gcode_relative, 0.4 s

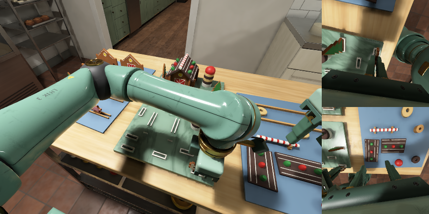R 447 -214 181, 1 0 -100, 26 -97 0, 55. L 359 -21 66, 0 0 -100, -100 0 0, 6. Base. Head 20 46. Camera 174 28 459, 65 24 -72, 34 -94 0

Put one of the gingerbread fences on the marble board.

T2 G91 G1 X0.9 Y-0.3 Z-7.8 A0.0 B0.0 C0.5 S5.7
